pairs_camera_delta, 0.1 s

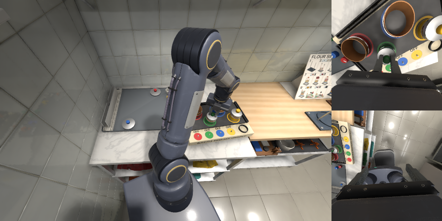R 398 156 199, 0 62 79, 38 73 -57, 110. L 260 18 732, 0 62 79, 89 36 -29, 20. Base. Head 68 52. Camera 717, 0 -61 -79

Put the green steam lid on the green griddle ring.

R: position x=+0 y=+0 z=+0 rotation rx=+0.0 ry=+0.0 rz=+0.0 | L: position x=+0 y=+1 z=+1 rotation rx=-0.1 ry=+0.0 rz=+0.0 grip=+11 | base forward=+0 left=+0 turn_left=+0.0 | head pan=-0.1 tilt=+0.0
